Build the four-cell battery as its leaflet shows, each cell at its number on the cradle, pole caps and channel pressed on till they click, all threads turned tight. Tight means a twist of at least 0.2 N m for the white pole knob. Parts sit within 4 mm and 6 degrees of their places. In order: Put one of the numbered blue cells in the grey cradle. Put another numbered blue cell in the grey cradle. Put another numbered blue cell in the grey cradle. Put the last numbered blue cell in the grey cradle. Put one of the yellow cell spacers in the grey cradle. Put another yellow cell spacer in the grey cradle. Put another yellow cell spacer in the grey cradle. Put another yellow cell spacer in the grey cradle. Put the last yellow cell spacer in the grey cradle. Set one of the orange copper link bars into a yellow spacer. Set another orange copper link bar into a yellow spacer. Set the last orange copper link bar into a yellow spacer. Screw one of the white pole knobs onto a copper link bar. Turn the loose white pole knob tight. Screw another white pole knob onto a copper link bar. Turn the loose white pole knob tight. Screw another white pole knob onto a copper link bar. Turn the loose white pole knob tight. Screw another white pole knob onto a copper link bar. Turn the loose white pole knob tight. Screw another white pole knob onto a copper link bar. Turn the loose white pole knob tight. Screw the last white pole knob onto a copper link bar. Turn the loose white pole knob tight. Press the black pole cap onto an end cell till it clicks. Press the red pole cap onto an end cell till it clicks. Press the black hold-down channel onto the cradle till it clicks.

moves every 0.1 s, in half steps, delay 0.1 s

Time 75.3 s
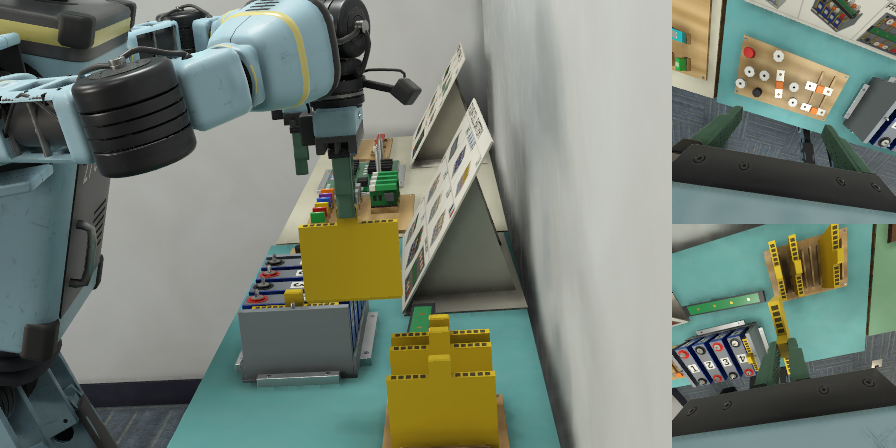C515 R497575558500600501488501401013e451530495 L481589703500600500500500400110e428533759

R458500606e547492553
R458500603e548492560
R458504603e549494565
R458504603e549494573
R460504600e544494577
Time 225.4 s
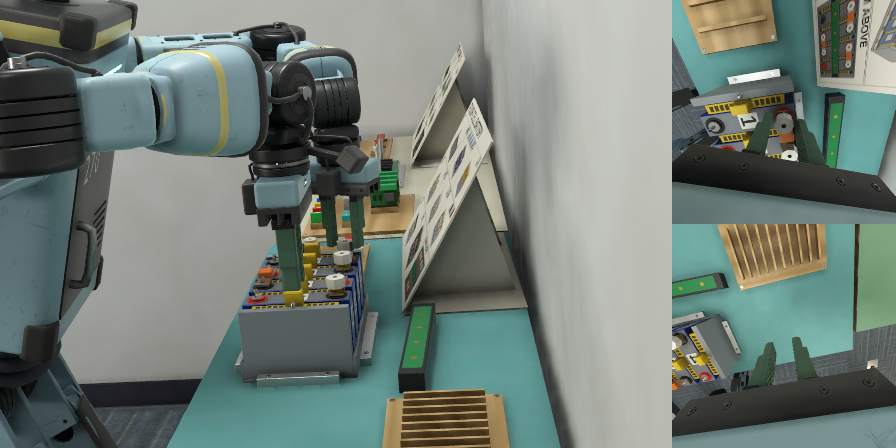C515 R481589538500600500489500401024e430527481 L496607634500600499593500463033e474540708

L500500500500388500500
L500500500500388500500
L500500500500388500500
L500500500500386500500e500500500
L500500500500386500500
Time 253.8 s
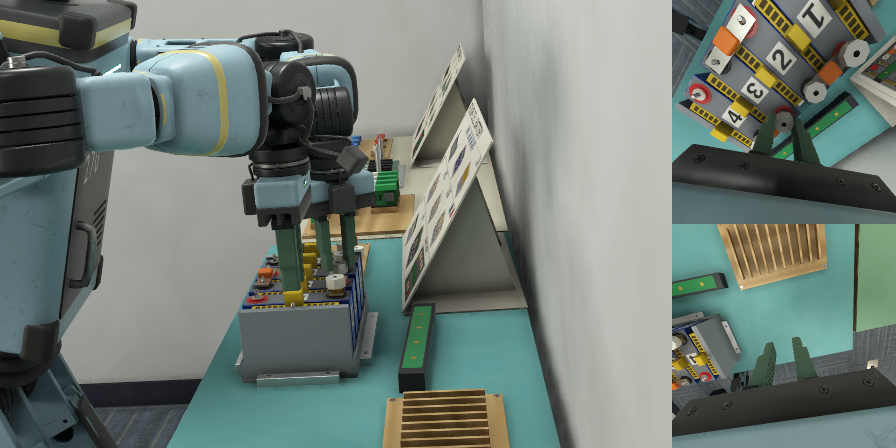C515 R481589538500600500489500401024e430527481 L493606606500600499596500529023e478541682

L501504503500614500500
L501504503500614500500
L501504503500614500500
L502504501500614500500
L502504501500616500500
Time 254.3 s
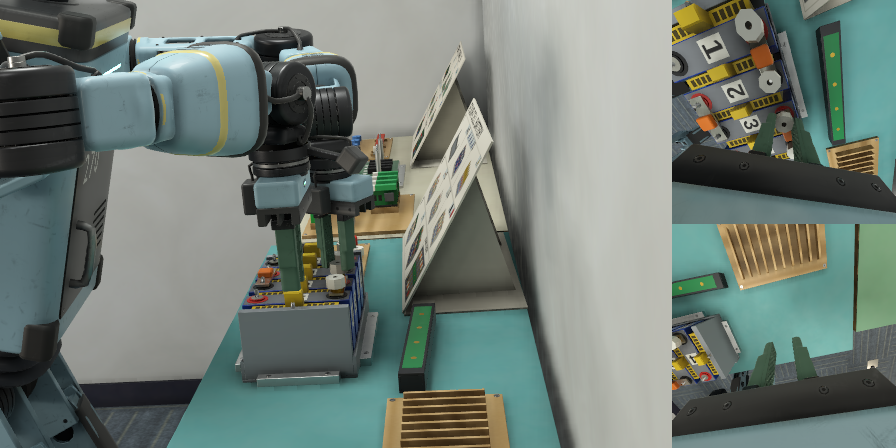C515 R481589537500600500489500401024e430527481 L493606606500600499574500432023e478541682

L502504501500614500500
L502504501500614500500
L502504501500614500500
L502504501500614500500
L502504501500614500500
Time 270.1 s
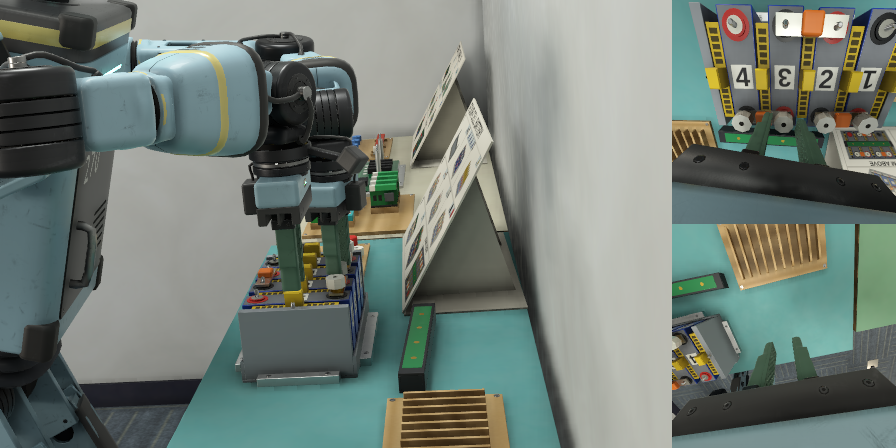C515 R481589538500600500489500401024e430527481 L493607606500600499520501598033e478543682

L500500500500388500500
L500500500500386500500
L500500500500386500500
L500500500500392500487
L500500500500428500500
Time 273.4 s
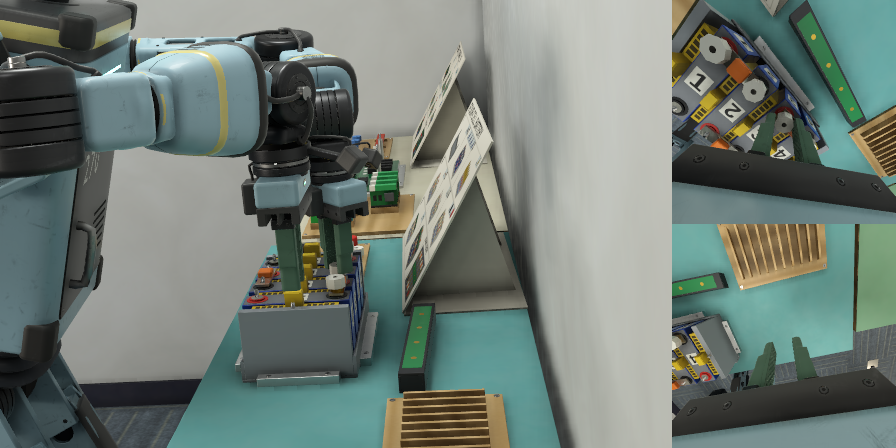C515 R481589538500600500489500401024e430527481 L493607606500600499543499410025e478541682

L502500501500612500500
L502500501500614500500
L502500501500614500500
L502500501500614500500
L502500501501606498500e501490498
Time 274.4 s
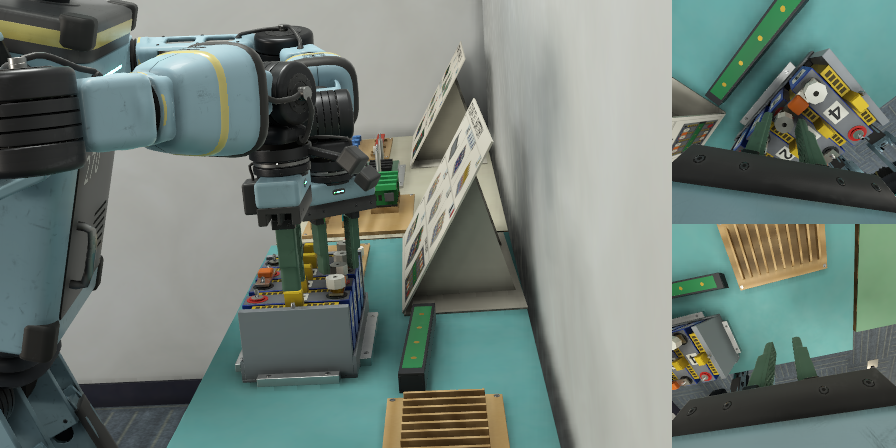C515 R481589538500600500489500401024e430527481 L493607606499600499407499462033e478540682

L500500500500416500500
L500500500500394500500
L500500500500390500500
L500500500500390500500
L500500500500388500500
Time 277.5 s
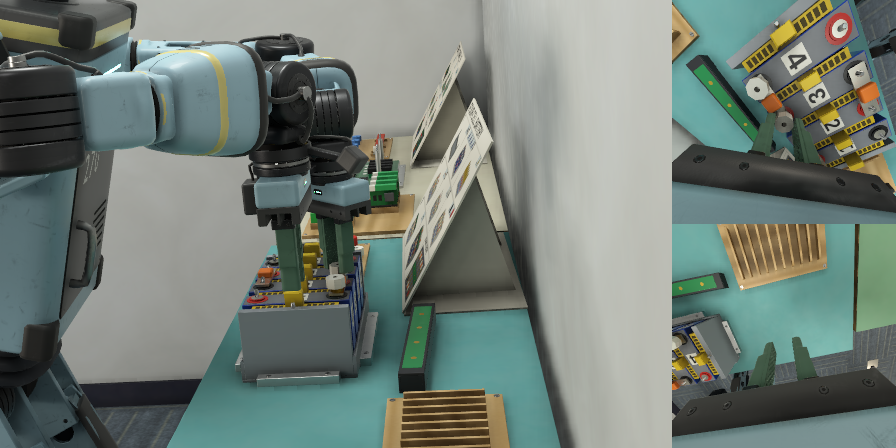C515 R481589538500600500489500401024e430527481 L493607606500600499439500579025e478543682

L500500500500582500500
L500500500500598500500
L500500500500598500500
L499500502500598500500
L499500502500598500500
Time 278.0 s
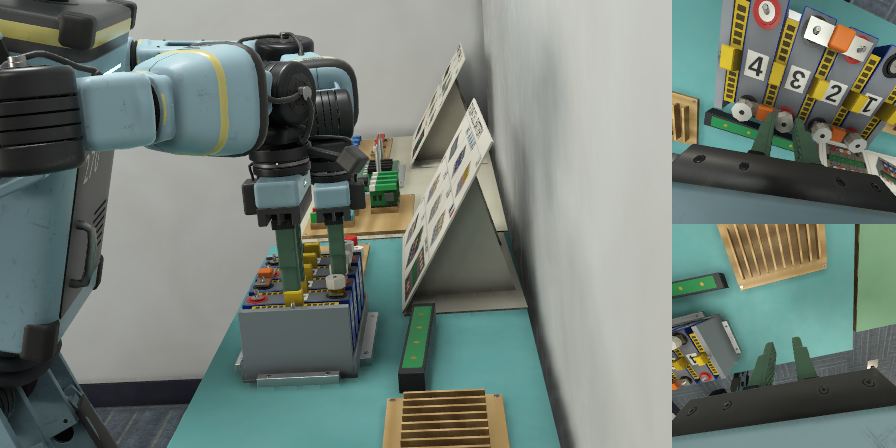C515 R481589538500600500489500401024e430527481 L493607606500600499510501600025e478543682

L499500502500598500500
L499500502500598500500
L499500502500600500500
L499500502500600500500
L499500502500598500500
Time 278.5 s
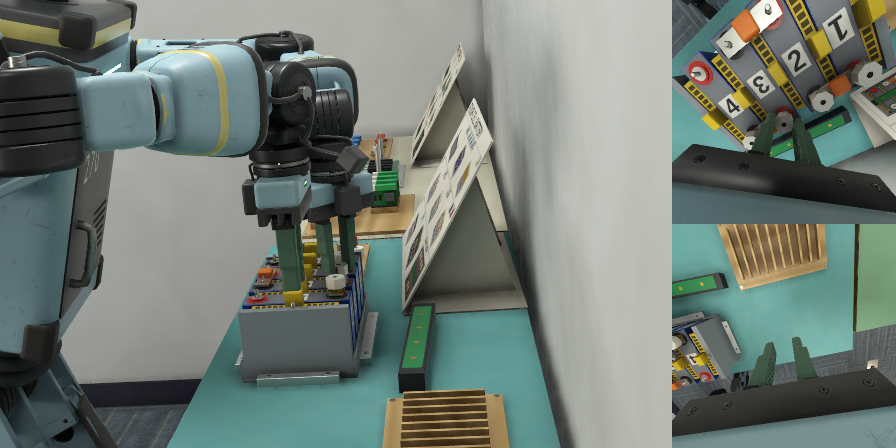C515 R481589537500600500489500401024e430527481 L493607606500600499585501552025e478542682

L499500502500598500500
L501500503500600500500e500490500
L501500503500598500500
L501500503501598498500
L501500503500596500500
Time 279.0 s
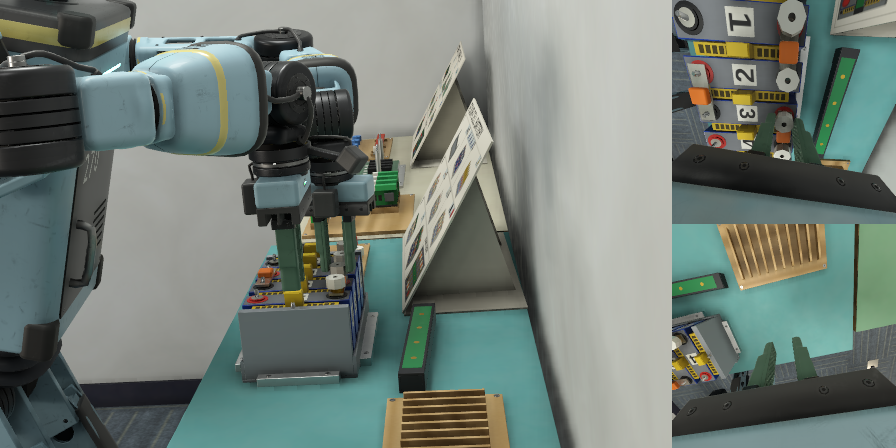C515 R481589537500600500489500401024e430527481 L493607606500600499594500465025e478541682

L501500503500580500500
L502500501500560500500
L502500501500552500500
L502500501500552500500
L502500501500550500500
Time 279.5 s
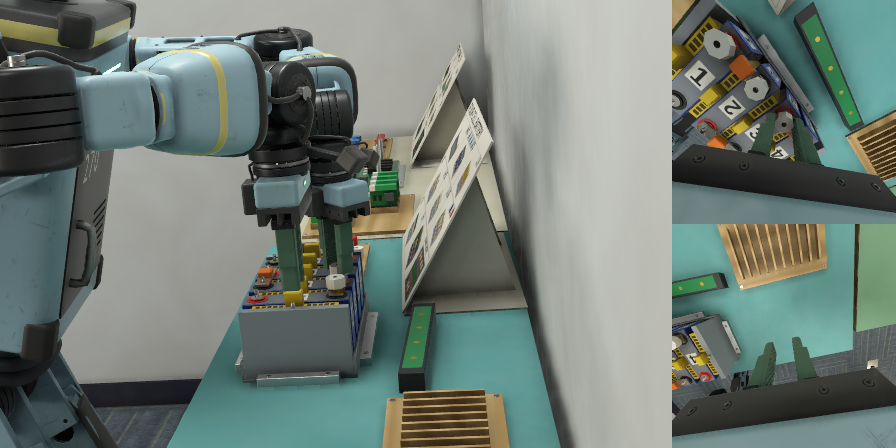C515 R481589538500600500489500401024e430527481 L493607606499600499553500415025e478541682

L502500501500550500500
L502500501500550500500
L502500501500550500500
L502500501500552500500
L502500501498552499500
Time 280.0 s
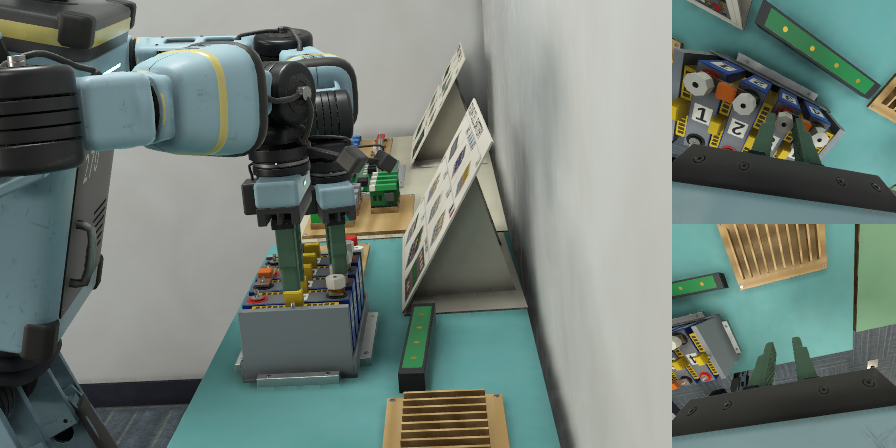C515 R481589538500600500489500401024e430527481 L493607606499600500510500400025e478541682

L502500501498552499500
L500500500500550500500
L499500502503538499500
L499500502501526498500
L499500502500518500500
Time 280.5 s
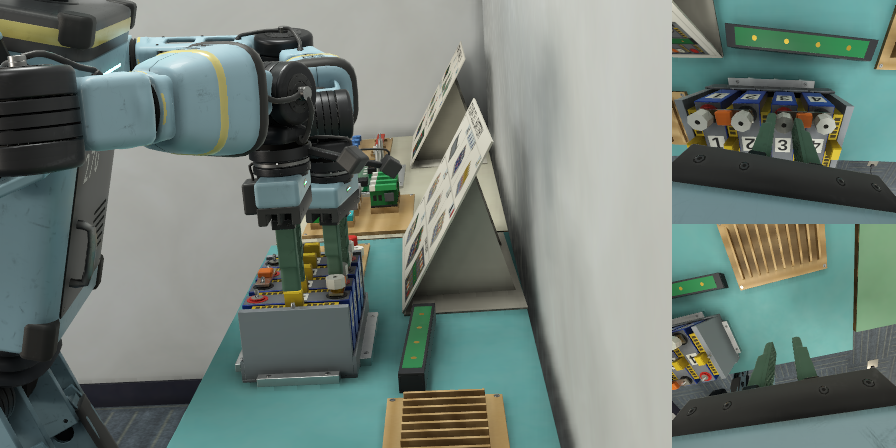C515 R481589537500600500489500401024e430527481 L493607606500600499469499405024e478540682

L499500502500518500500
L500500500500518500500
L500500500500522500500
L500500500500534500500
L500500500500498500500
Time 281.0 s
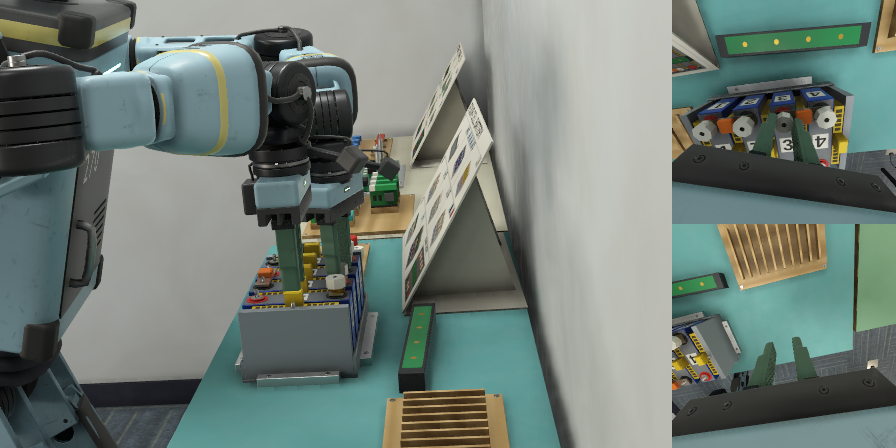C515 R481589538500600500489500401024e430527481 L493607606500600499454499411023e478540682

L500500500500484500500
hold
hold
hold
L500500500500516500500
L500500500500530500500
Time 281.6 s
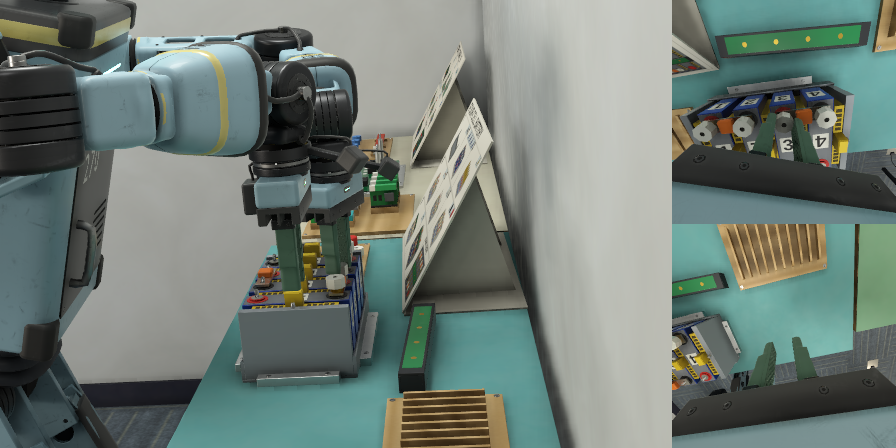C515 R481589538500600500489500401024e430527481 L493607606500600499455499411023e478540682

L500500500500526500500
hold
hold
L500498500500504500513
hold
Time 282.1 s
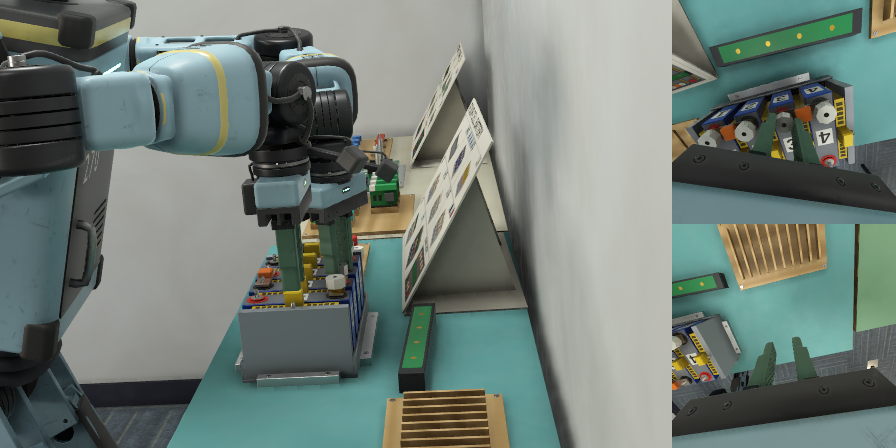C515 R481589538500600500489500401024e430527481 L493607606500600499444499417023e478540682

L500496500
L499494502
L500476507500496500500
L501458517500488500500
L505460550500468500500
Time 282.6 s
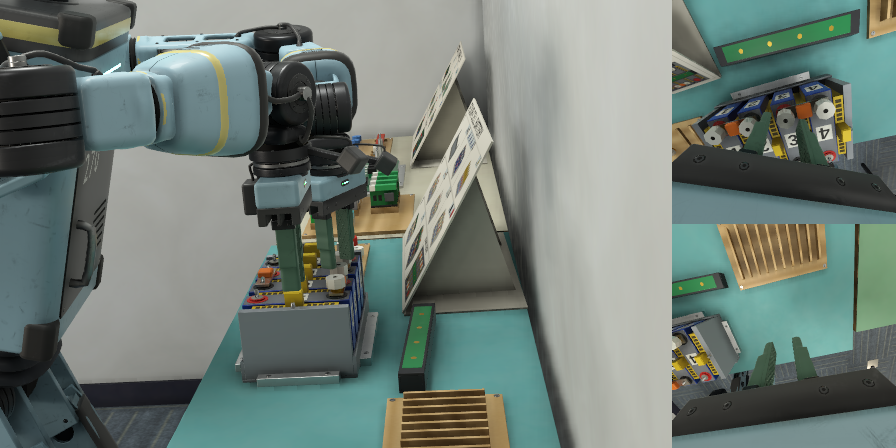C515 R481589538500600500489500401024e430527481 L493604607500600499445499417036e478539683

L505476583500446500500
L508488601500434500500
L508496601500434500503
L507502599500434500500
L506504600500432500500
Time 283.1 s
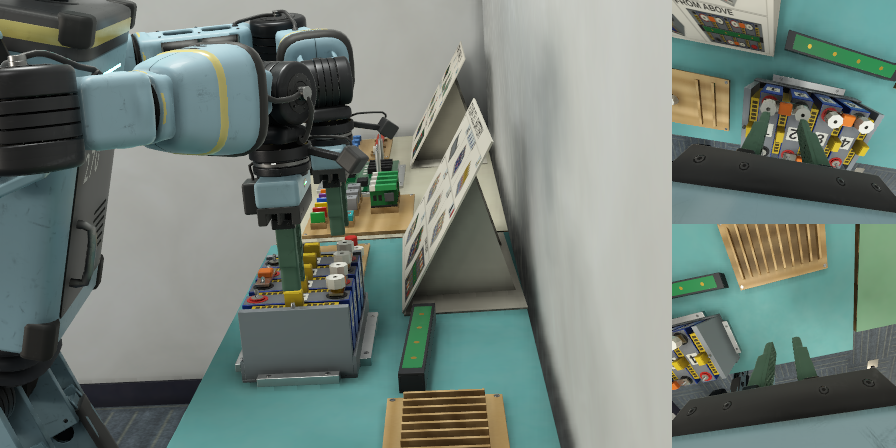C515 R481589538500600500489500401024e430527481 L495599630501600499493499400039e476535703

L508508601501432503500e466496585
L507512603501434503500
L508518601500434500500
L506528600500434500500
L506532600500434500500
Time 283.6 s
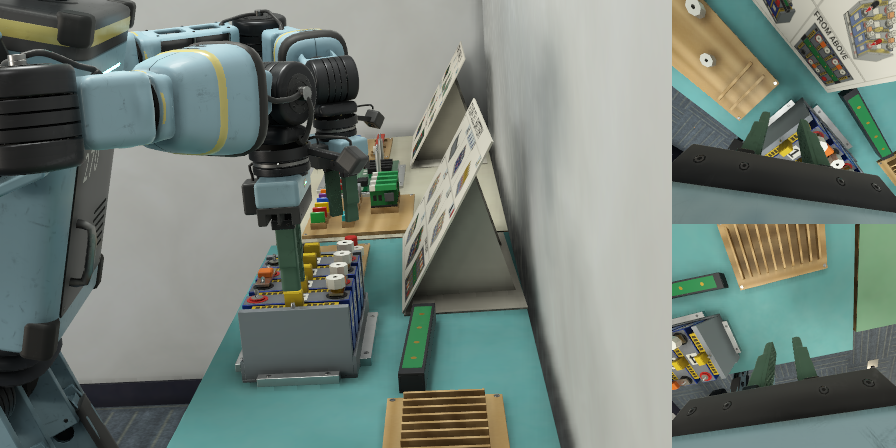C515 R481589538500600500489500401024e430527481 L497602658501600499554499416039e466536726

L506536600500434500500
L506538600502434501500
L508540601502434501500e451510552
L509540600500434500500e452508548
L509538600500434500500e453510542
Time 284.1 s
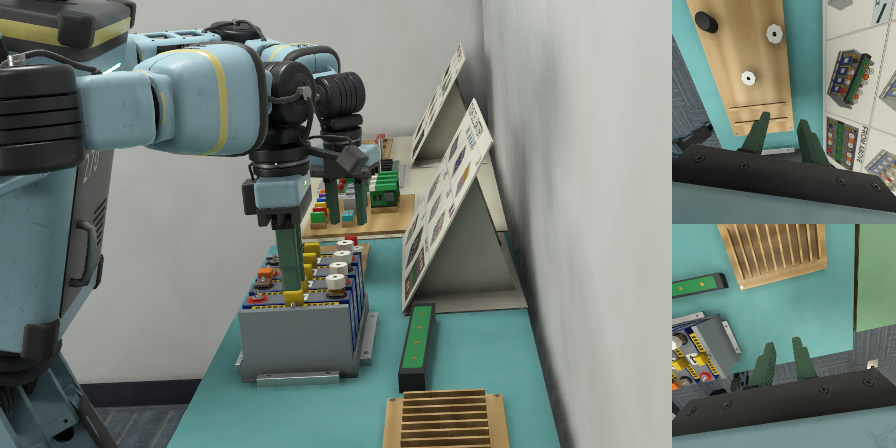C515 R481589538500600500489500401024e430527481 L499612685500600500593500463039e453540743

L507538599500434500500
L507538596500438500500
L505536576500450500500
L505530553501466498500
L504522528501482498500
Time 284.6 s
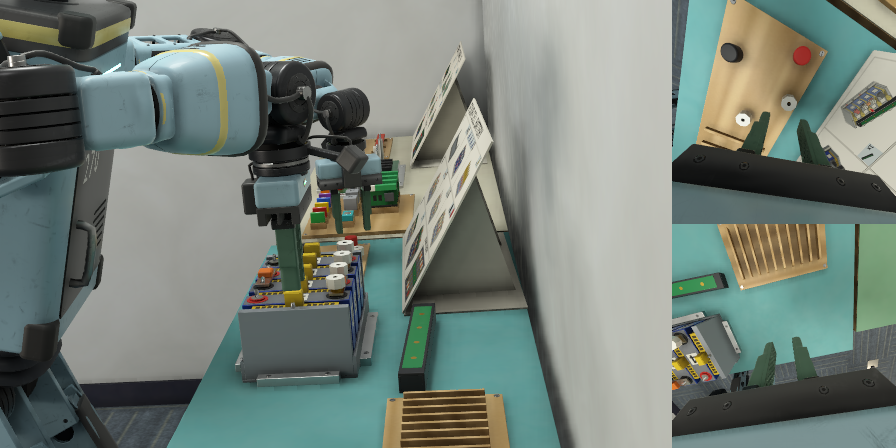C515 R481589538500600500489500401024e430527481 L501622709500600499599500516039e441543752

L501518510500492500500
L501512503
L500508500
hold
hold
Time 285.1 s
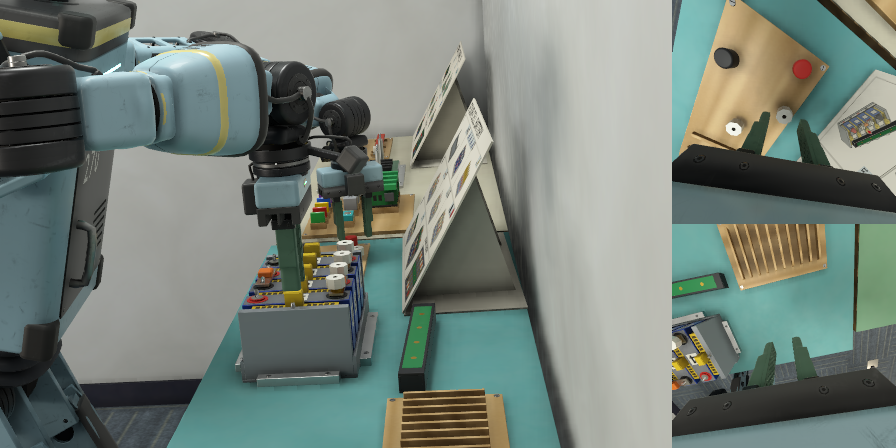C515 R481589538500600500489500401024e430527481 L501626711500600499597500522039e440545752

hold
L501502498
hold
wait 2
L500514500
L501528498500502500500
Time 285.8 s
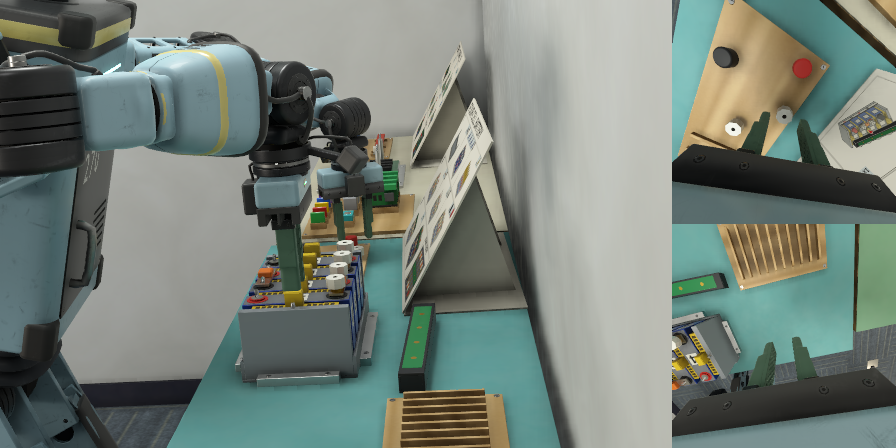C515 R481589538500600500489500401024e430527481 L501627711500600499598500522039e440545752

L501530498
L502518501
L500510500
L500506500
hold
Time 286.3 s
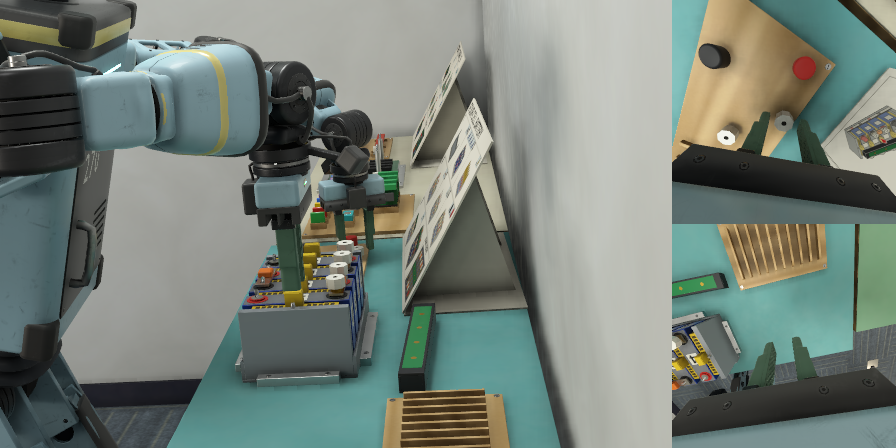C515 R481589538500600500489500401024e430527481 L501632711500600499598500521039e441547751

L500502500500500500479
hold
hold
hold
L500496500
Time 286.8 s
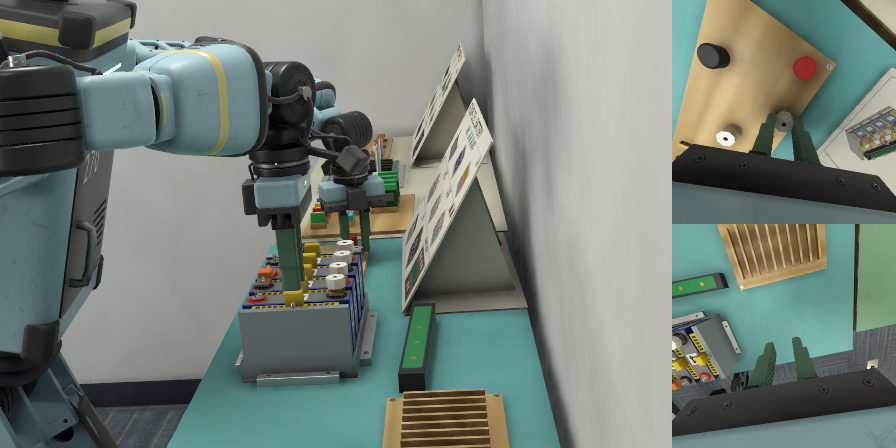C515 R481589538500600500489500401024e430527481 L501633711500600499598500521023e442548751

L497476493500496500494
L493454484500488500500
L484446457500466500500e501476503
L474448432500446500500
L469454417502436501500
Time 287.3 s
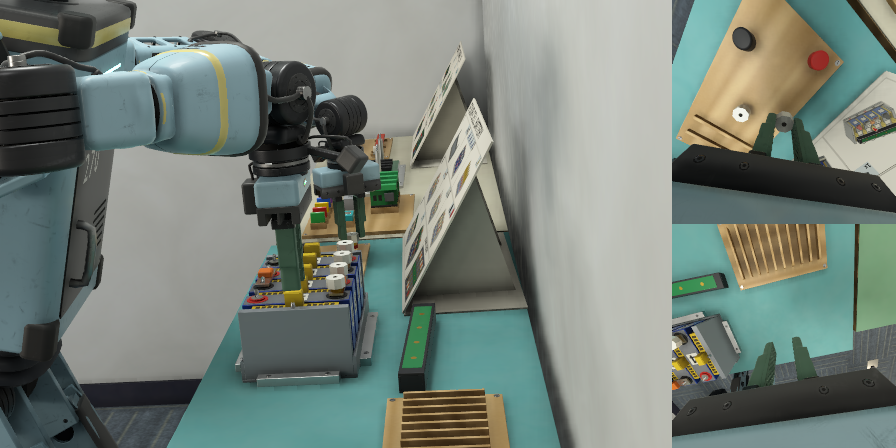C515 R481589538500600500489500401024e430527481 L499623704501600499592500538023e441545752

L466458414500434500500
L468460415500434500500
L467460416500432500500
L467460416500432500500e539488468
L468460415500432500500
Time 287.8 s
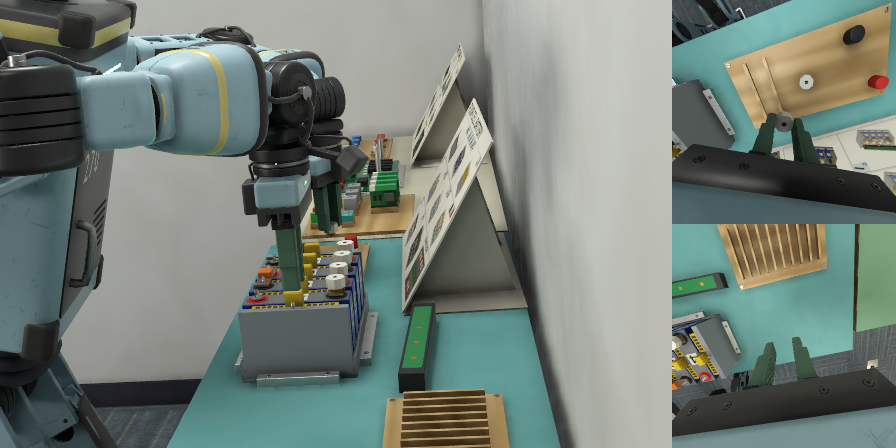C515 R481589538500600500489500401024e430527481 L490612681501600500553499585023e448543747

L468460415499432502500
L468462415499432502500
L467464416500432500500
L465466415500432500500e546488441
L468474415498432499500e544488436
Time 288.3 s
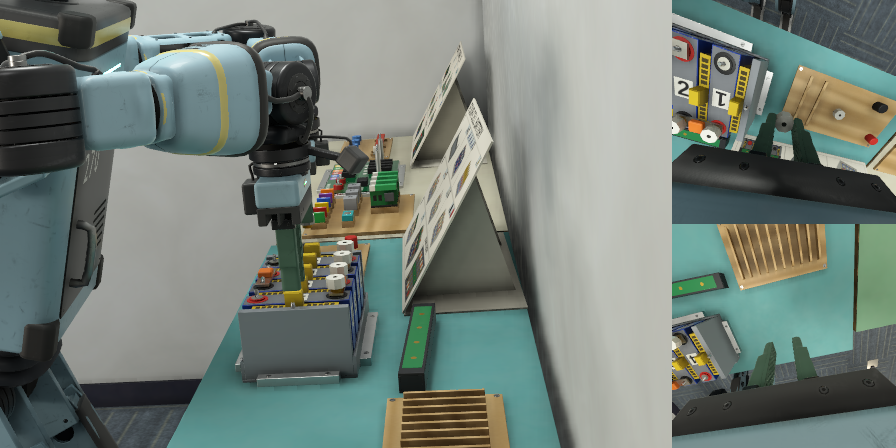C515 R481589538500600500489500401024e430527481 L481601658500600500494500600023e460540735

L468482415498432499500
L467490416500432500500
L467494416500432500500
L468498415497434501500
L470500418497436501500
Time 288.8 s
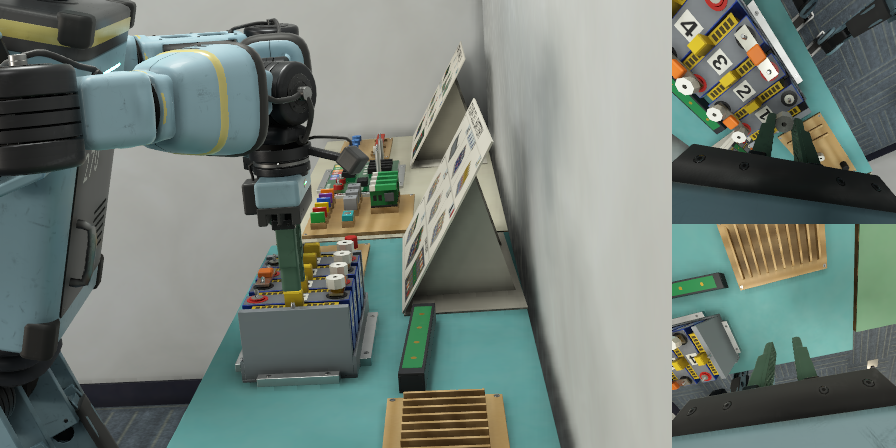C515 R481589538500600500489500401024e430527481 L472598636500600500437500577023e472540715

L476508436500448500500
L482518456500464500500e512506453
L491520476498480499500
L496516491498492499500
L498512499
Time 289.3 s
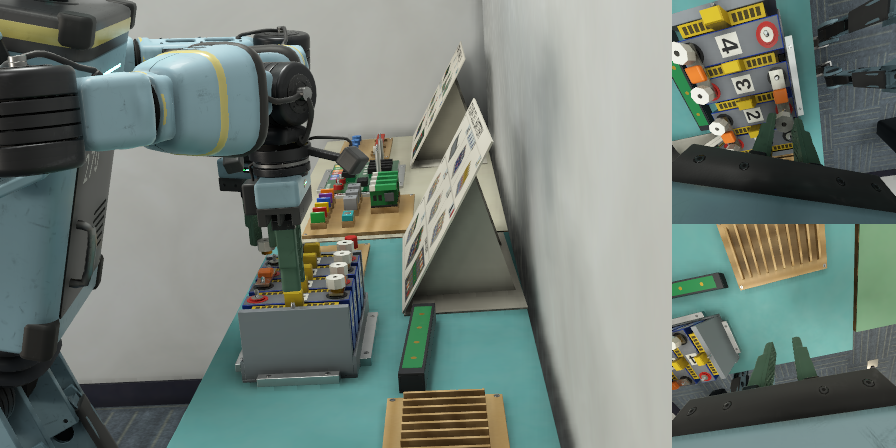C515 R481589537500600500489500401024e430527481 L467601622500600499414500551023e476542700

L500510500
hold
L500502500
hold
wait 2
L501508503
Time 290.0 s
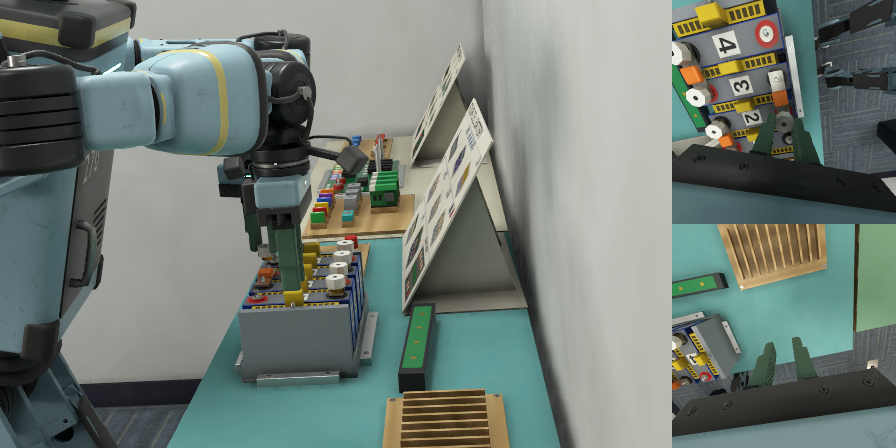C515 R481589538500600500489500401024e430527481 L467603622500600499414500551023e476543700

L502518504
L502520504
L502516501
L500510500
hold
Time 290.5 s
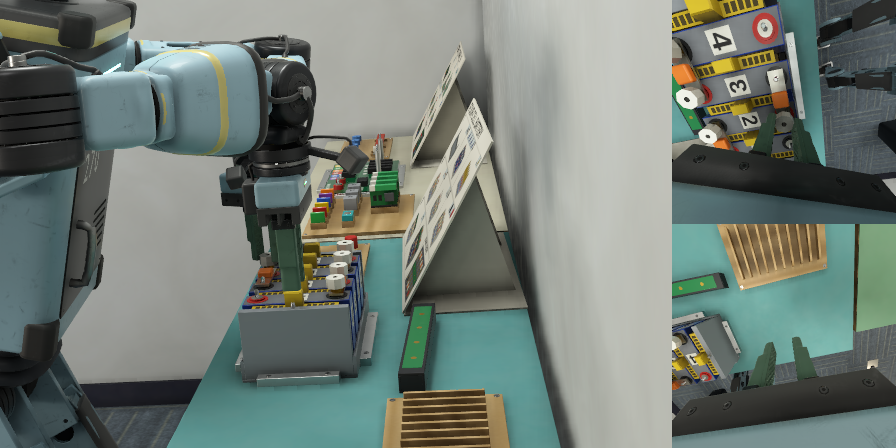C515 R481589538500600500489500401024e430527481 L467606623500600499414500551023e476545700

hold
L500502500502546501500
L500502500502592501500
L500502500500612500500
L500502500500614500500
L499502502500614500500e501484498
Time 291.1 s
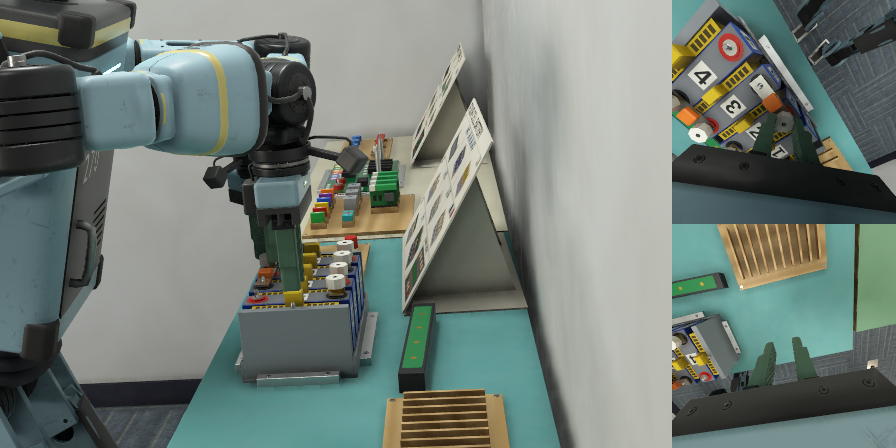C515 R481589538500600500489500401024e430527481 L467606623500600499452500587023e476544700

L499502502500614500500
L499502502500614500500
L499502502500612500500
L499502502500614500500
L499502502500614500500e502486497
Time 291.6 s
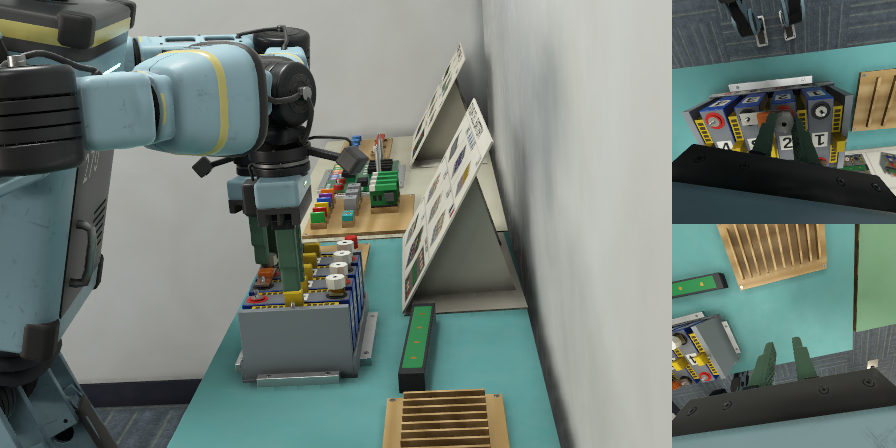C515 R481589537500600500489500401024e430527481 L467606623500600499552501586023e476541700

L499502502500614500500
L499502502500614500500
L501502503500614500500
L501502503500612500500
L501502503500612500500e499488497
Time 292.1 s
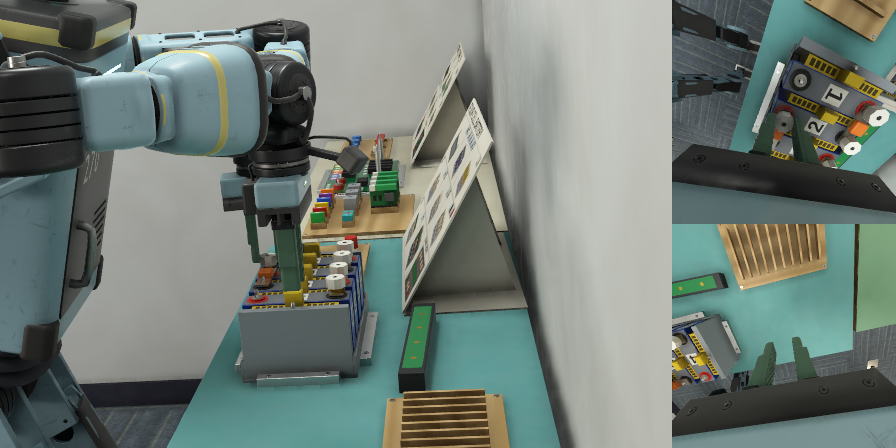C515 R481589537500600500489500401024e430527481 L467606623499600499600501497023e477538699

L501502503500612500500
L501502503500614500500
L501502503500614500500
L502502501500614500500
L502502501500614500500e501488498
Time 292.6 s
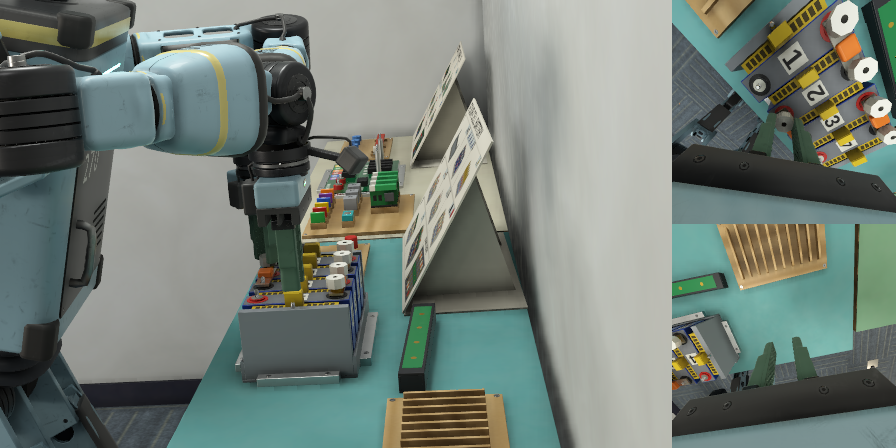C515 R481589537500600500489500401024e430527481 L467606623499600499548500412023e477536699

L502502501500612500500
L502502501500614500500
L502502501500614500500
L502502501500612500500
L502502501500612500500e501490498
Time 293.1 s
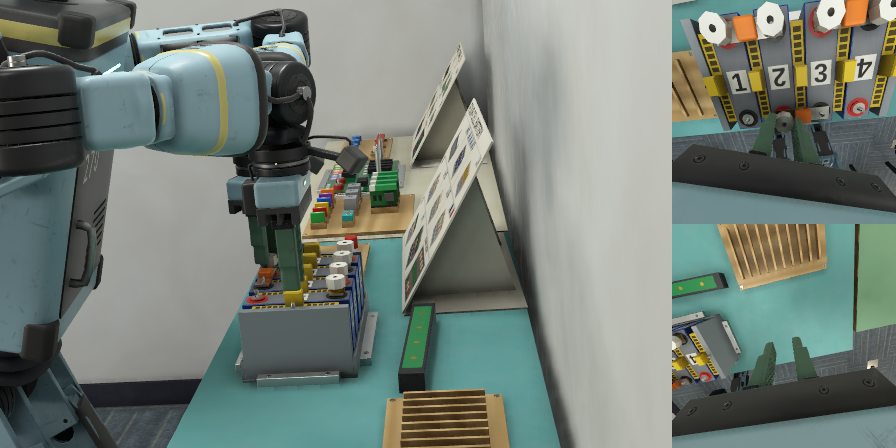C515 R481589538500600500489500401024e430527481 L467606623499600500448499415023e477534698

L502502501500606500500
L502502501500574500500
L500502500500536500510
L500502500500518500500
L500500500500506500500
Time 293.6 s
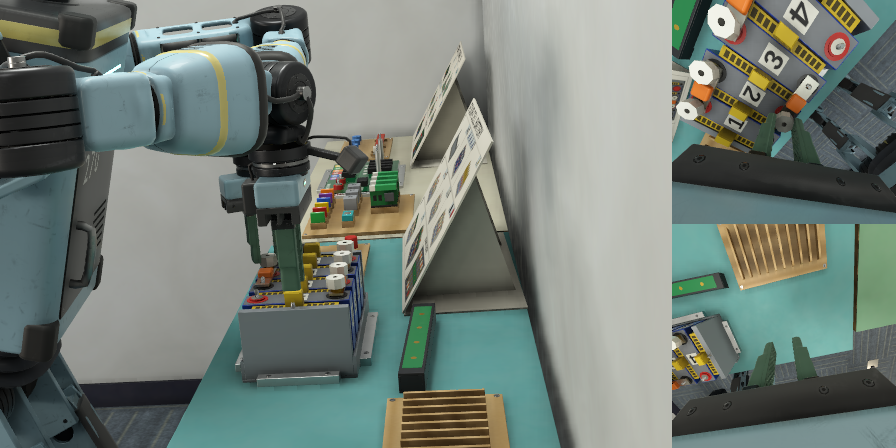C515 R481589538500600500489500401024e430527481 L467606623500600500403500474026e477533698

L500498500500462500500
L500498500500414500500
L500500500500392500500e499502502
L502500501500386500500
L500500500500388500500
